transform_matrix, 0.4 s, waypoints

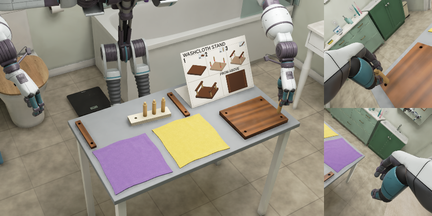R 578 -554 1119, 0 1 -100, 92 39 0, 40, tips 21 28 153, 34 88 155, 9 89 154. L 648 623 933, 0 -1 -100, -99 14 0, 9, tips 22 -44 153, 33 -77 155, 8 -69 154. Base. Camera 1981 -495 2221, -72 26 -64, 32 95 2
right matrix: -0.391 0.920 -0.003 0.578 0.920 0.391 0.006 -0.554 0.007 -0.001 -1.000 1.119; gripper: 0.040; thumb: 0.021 0.028 0.153; index: 0.034 0.088 0.155; middle: 0.009 0.089 0.154
left matrix: -0.137 -0.991 0.000 0.648 -0.990 0.137 -0.008 0.623 0.008 -0.001 -1.000 0.933; gripper: 0.009; thumb: 0.022 -0.044 0.153; index: 0.033 -0.077 0.155; middle: 0.008 -0.069 0.154
base: 0.000 0.000 0.000

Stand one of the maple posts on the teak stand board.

right matrix: -0.389 0.921 -0.003 0.578 0.921 0.389 0.003 -0.554 0.004 -0.002 -1.000 1.119; thumb: 0.022 0.028 0.153; index: 0.034 0.088 0.154; middle: 0.009 0.088 0.155
left matrix: -0.136 -0.991 0.002 0.654 -0.991 0.136 -0.002 0.648 0.002 -0.002 -1.000 0.928; gripper: 0.000; thumb: 0.024 -0.056 0.150; index: 0.031 -0.066 0.152; middle: 0.008 -0.068 0.153
